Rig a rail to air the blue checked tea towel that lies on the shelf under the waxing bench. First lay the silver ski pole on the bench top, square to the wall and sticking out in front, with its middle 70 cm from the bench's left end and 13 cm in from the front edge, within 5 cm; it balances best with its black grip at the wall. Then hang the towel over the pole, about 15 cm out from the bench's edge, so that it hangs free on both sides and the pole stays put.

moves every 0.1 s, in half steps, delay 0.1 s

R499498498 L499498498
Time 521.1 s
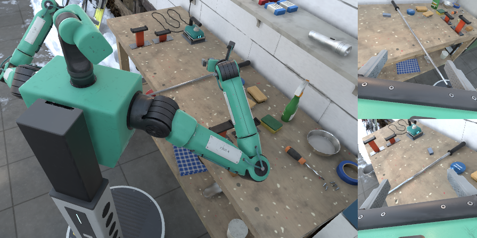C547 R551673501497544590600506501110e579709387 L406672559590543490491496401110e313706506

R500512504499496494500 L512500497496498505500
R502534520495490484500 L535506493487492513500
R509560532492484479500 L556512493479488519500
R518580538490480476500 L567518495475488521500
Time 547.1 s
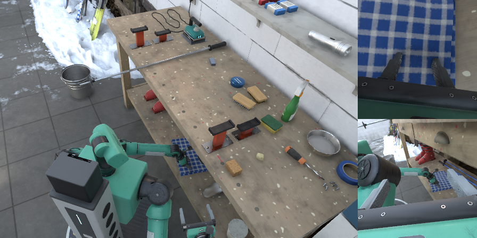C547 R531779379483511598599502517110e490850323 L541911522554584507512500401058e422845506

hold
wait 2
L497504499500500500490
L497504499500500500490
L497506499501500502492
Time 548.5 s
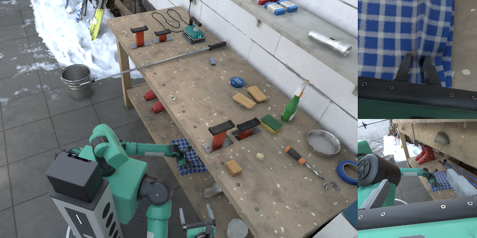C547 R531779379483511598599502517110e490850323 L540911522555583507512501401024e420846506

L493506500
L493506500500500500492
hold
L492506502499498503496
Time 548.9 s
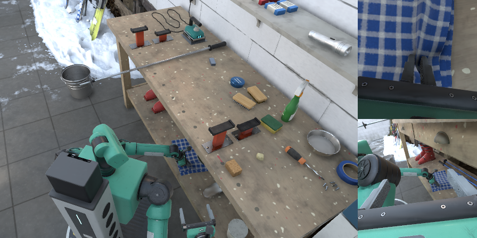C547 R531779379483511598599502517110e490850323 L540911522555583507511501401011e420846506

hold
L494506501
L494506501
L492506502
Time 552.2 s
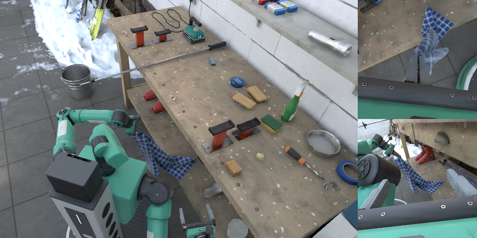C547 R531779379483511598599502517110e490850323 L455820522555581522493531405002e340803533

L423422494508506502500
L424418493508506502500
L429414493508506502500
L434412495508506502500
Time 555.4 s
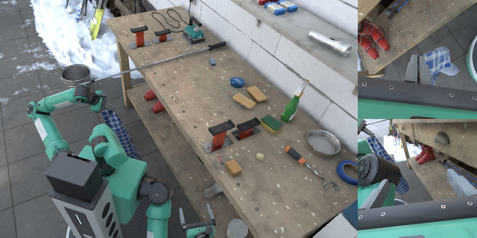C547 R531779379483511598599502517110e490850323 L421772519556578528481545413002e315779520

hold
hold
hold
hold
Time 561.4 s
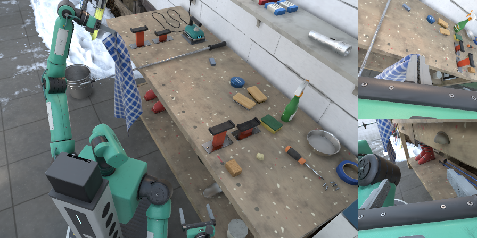C547 R531779379483511598599502517110e490850323 L430664547581553525546468417002e356720510

L452492593514476496500
L450494592515478498500
L450498592513478499500
L453504590512480497500
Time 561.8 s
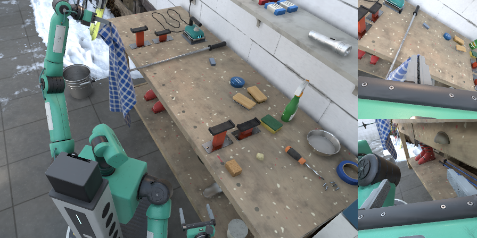C547 R531779379483511598599502517110e490850323 L419664567576548543559475423002e354720510

L453512590512480497500
L453518590511482498500
L454524587508484498500
L455530585508486498500
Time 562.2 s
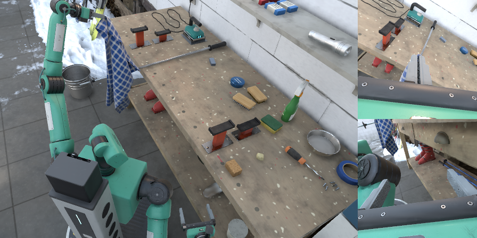C547 R531779379483511598599502517110e490850323 L410668587571544555568479430002e353723512

L454536580509486499500
L458544578507488500500
L460548574504490500500
L463554571504490500500
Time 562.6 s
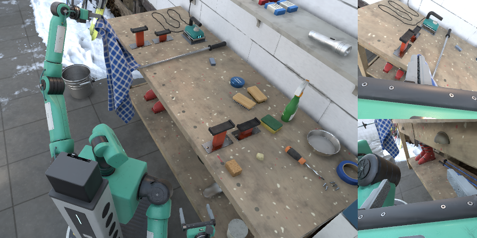C547 R531779379483511598599502517110e490850323 L401678605566541563574482435002e349729517

L464560565504492500500
L464566561503492501500
L468572556
L472576551500496500500
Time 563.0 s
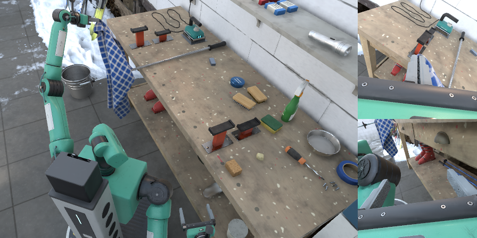C547 R531779379483511598599502517110e490850323 L393692618562540567577484438002e344739521

L475580547
L478584541
L483588533499500503500
L484590528497502502500
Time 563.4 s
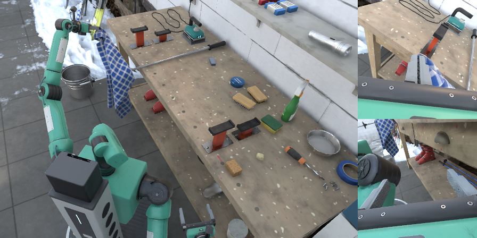C547 R531779379483511598599502517110e490850323 L388711628561540568578484439002e337752525

L489592520495504503500
L492596514495504503500
L495598507495504503500
L497598502493506504500
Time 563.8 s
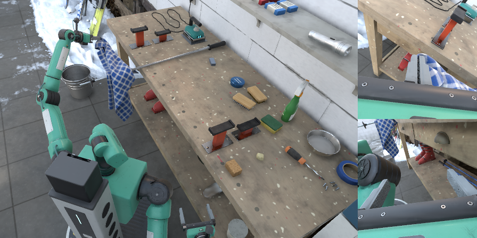C547 R531779379483511598599502517110e490850323 L387732632562544565577483438002e330764526

L501596495493508504500
L506596490492510502500
L509596483490512503500
L511596475490512506500
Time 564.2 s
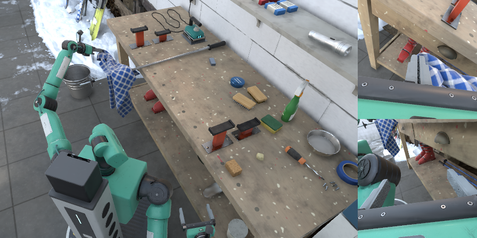C547 R531778379483511598599502517110e490850323 L387754630565549557573481434002e323776525

L516594468490514506500
L519592461487516505500
L523588456487516505500
L526584450487518505500
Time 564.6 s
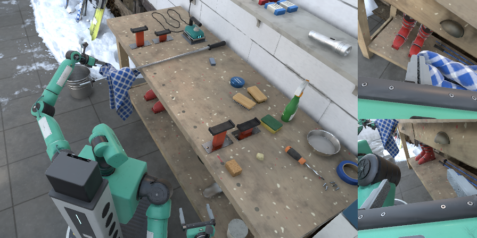C547 R531778379483511598599502517110e490850323 L391774622569557546566478428002e318785523

L528582444485520506500e480526489
L532578440483520507500e485520490
L535572433483522507500
L536568430482524508500
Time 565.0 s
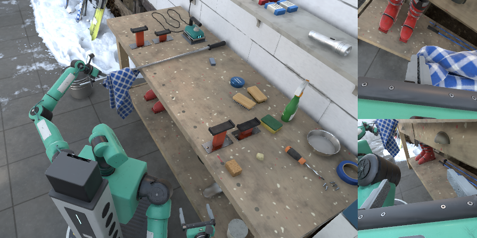C547 R531779379483511598599502517110e490850323 L398792609571564528556472422002e314790520

L536562428482526508500
L536558428482526508500
L533548434483524507500
L528538442485520506500
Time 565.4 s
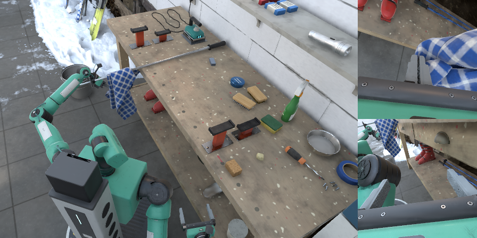C547 R531778379483511598599502517110e490850323 L405804594570571507543465417002e314794520

L523528452489516504500
L518520464490514503500
L511510480
L503502494
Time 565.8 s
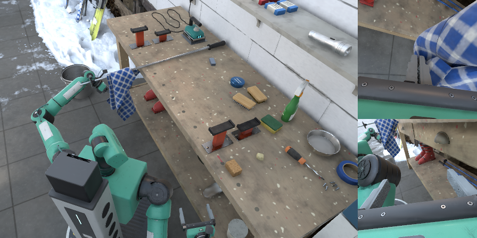C547 R531779379483511598599502517110e490850323 L409809587568573495536460416002e316796521

L499498498
hold
hold
hold
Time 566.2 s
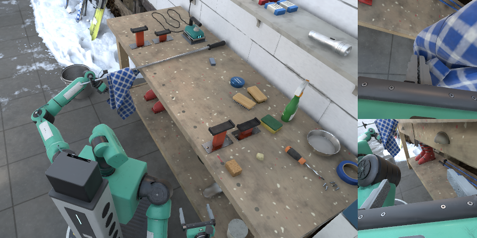C547 R531779379483511598599502517110e490850323 L409809587569573495536460416002e315796521

hold
hold
hold
hold
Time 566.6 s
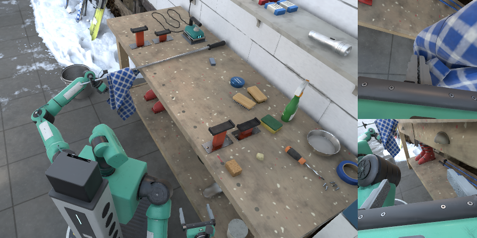C547 R531779379483511598599502517110e490850323 L409809587569573495536460416002e315796521

hold
hold
hold
hold
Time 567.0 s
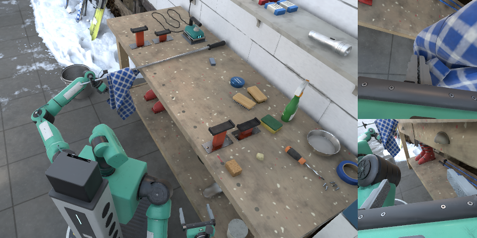C547 R531779379483511598599502517110e490850323 L409809587569573495536460416002e315796521

hold
hold
hold
L499498498500500500540
L499498498500500500540
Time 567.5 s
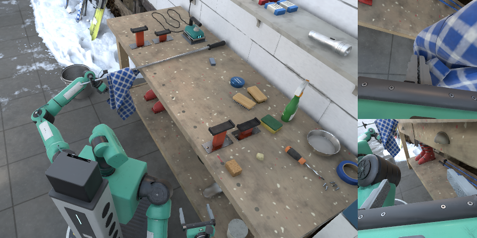C547 R531779379483511598599502517110e490850323 L409809587569573495536460416002e315796521

L501498497500500500540
L502498499500500500522
hold
hold
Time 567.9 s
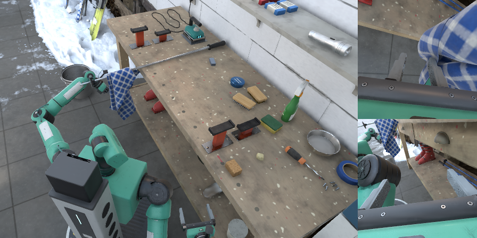C547 R531779379483511598599502517110e490850323 L409809587569573495536460416045e316796521

L493496504
L474492520
L454490536
L439486550
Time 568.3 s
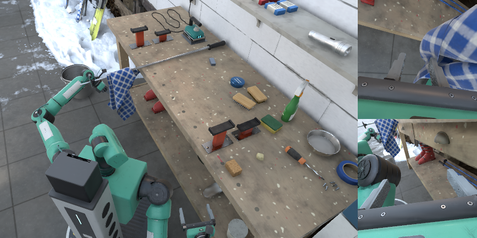C547 R531779379483511598599502517110e490850323 L404808591569573495536460416045e316795521

L433486556
L437486551
L446488543
L456490535
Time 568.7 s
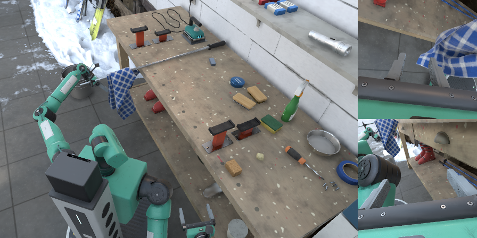C547 R531778379483511598599502517110e490850323 L391806602569572495536460416045e319793523

L470492524
L485494511
hold
hold
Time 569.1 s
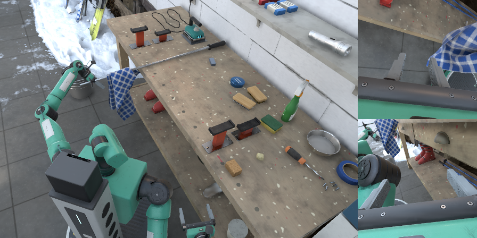C547 R531779379483511598599502517110e490850323 L386805606569572495536460416045e321792524

hold
hold
hold
L502498499
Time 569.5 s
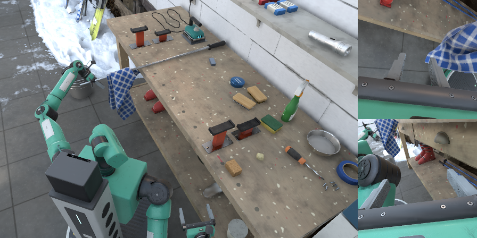C547 R531779379483511598599502517110e490850323 L386805606569573495536460416045e320792524

hold
hold
hold
hold
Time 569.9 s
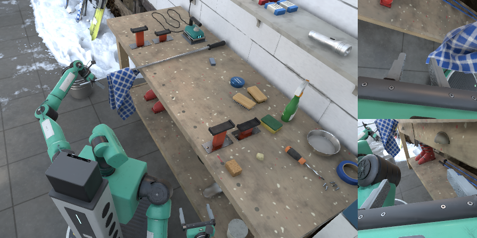C547 R531779379483511598599502517110e490850323 L387805606569573495536460416045e321792524

hold
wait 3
L512464505497496490500
L523430512492490482500
L533410520490486476500
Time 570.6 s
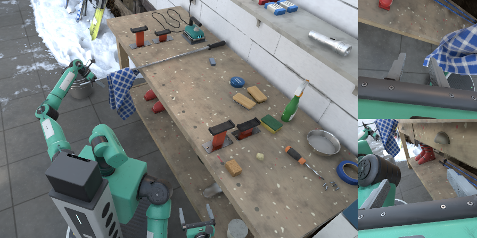C547 R531778379483511598599502517110e490850323 L389798607573568495536455418045e323790526

L537408524489486474500
L535414524490488476500e532468516
L530426519492488479500e527474514
L524438516493490483500e525480511
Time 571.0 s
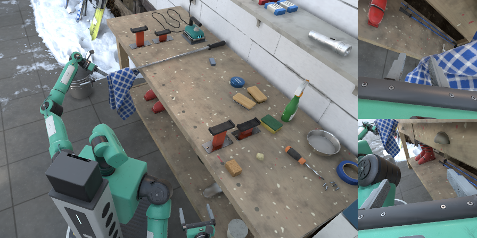C547 R531779379483511598599502517110e490850323 L396780612584554499535443426045e330785529

L517454513495492487500e520486511
L511470507498496492500e511492503
hold
hold
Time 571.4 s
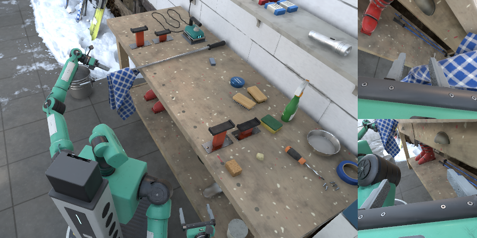C547 R531778379483511598599502517110e490850323 L399774615588548500534439429045e333783530

hold
L495472487504500507500
L489442477508502514500
R501500497 L485418467511504519500
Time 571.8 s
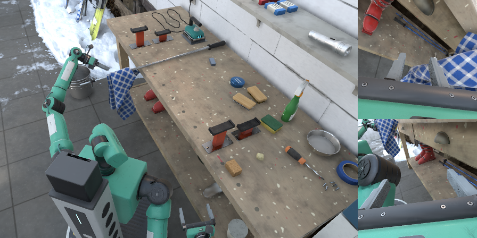C547 R531778379483511598599502517110e490850323 L397769612585552501536442427045e332779530

L482412462513504522500
L483408455514504524500
L483412447512504525500
L486420436512504525500
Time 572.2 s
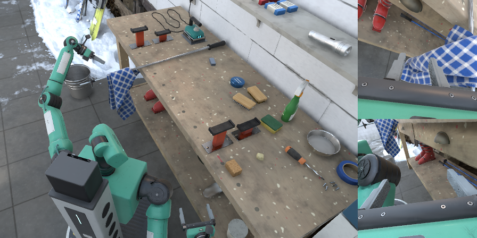C547 R531779379483511598599502517110e490850323 L394750603575566504543457421045e331766527

L487428426515504526500
L490442416515504526500
L495454408513504527497
L499466403512504525500
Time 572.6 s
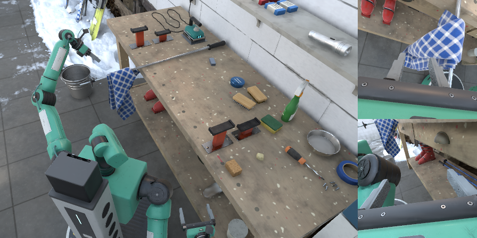C547 R531779379483511598599502517110e490850323 L392738586561579510547474416042e326758522

L502476404511504523500
L507492410513504522500
L513506420512504521500e471486475
L517518434508504518500e473482474
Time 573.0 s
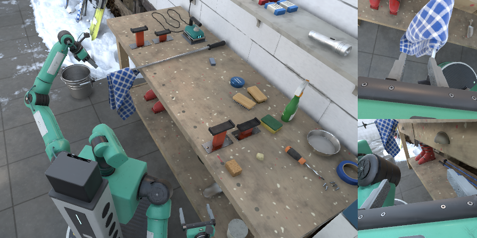C547 R531779379483511598599502517110e490850323 L393736567547587517548491413042e319756517

L516524449506504515500e480490482
L515524463504502511500
L513520474505502509500
L508510486
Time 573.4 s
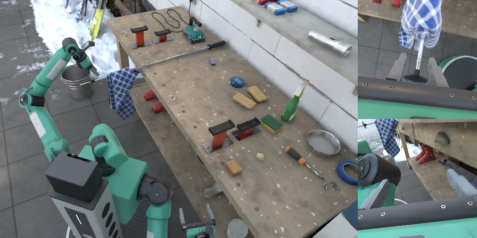C547 R531779379483511598599502517110e490850323 L396741559539590520547500412042e316754514

hold
hold
hold
L508516502500500500497
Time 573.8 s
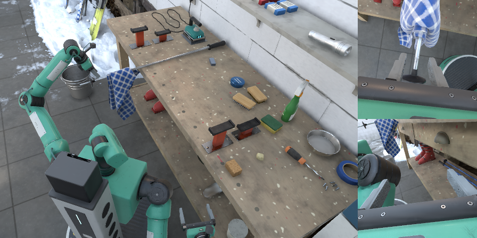C547 R531779379483511598599502517110e490850323 L396742558539590521547500412042e316755514

L516532504498500501494
L517538506
L515534505500498500500
L512528505
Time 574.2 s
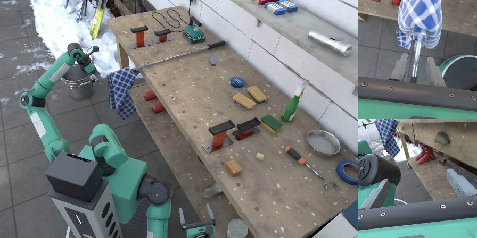C547 R531779379483511598599502517110e490850323 L400749560538590520547500412036e316758515

L509520504
L505510501
hold
hold
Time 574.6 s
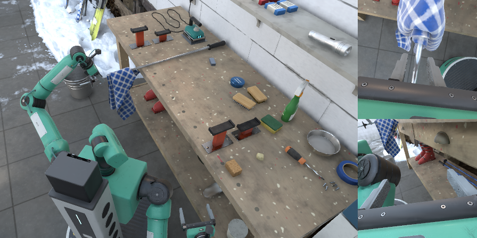C547 R531779379483511598599502517110e490850323 L401752560538590520547500412036e315759516

L501498497500500500464
hold
hold
hold
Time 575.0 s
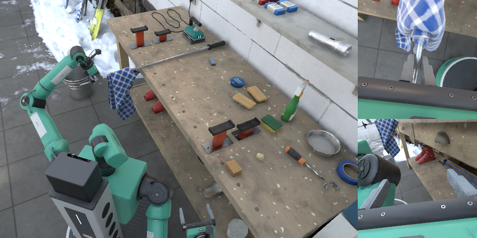C547 R531779379483511598599502517110e490850323 L401752560538590520547500412013e315759516

L499496498
L496498498
L493498495
L489498493
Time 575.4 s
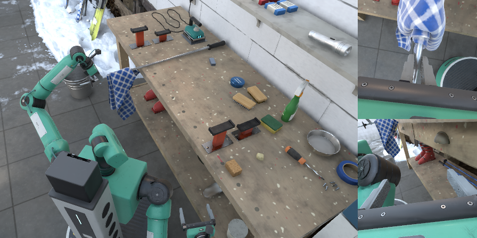C547 R531779379483511598599502517110e490850323 L401752560538590520547500412013e315759515

L488498491
L487498489
L486498492
L489498493
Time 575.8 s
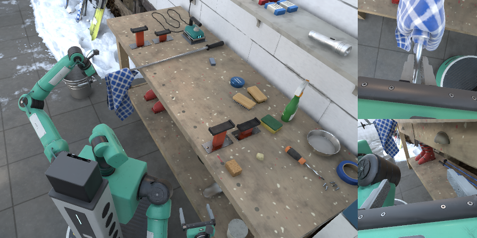C547 R531779379483511598599502517110e490850323 L398752559538590520547500412013e313760514

L491496493
hold
hold
hold
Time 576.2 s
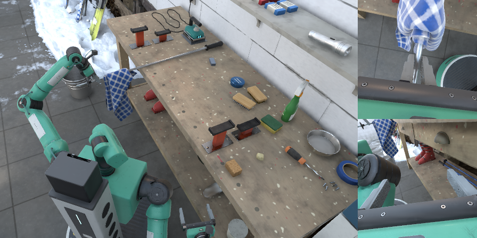C547 R531779379483511598599502517110e490850323 L397752558538590520547500412013e312760514

hold
hold
hold
L502498499500500500525
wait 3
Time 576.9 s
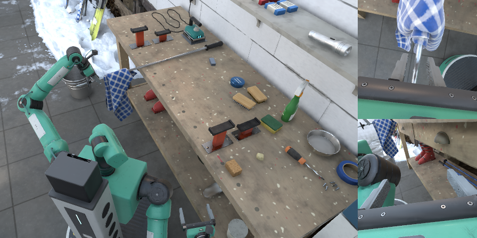C547 R531779379483511598599502517110e490850323 L397752558538590520547500412038e312760514

L495492496
L488474491
L480452489
L470432488
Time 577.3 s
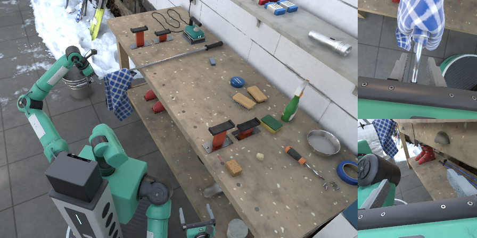C547 R531779379483511598599502517110e490850323 L395749557538590520547499412038e312758513

L459428494502500496500e503468489
L451434508505500493500e493480483
L449446520507500489500
L454458525507500489500
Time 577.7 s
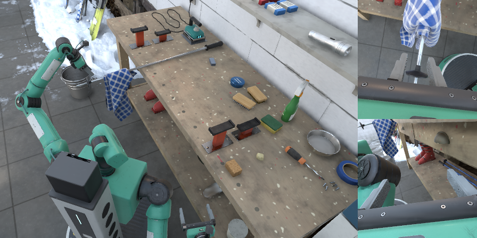C547 R531779379483511598599502517110e490850323 L386735558542588522547500412038e312754510

L460466523506500490500
L468472521505500493500
L476478514504500495500
hold
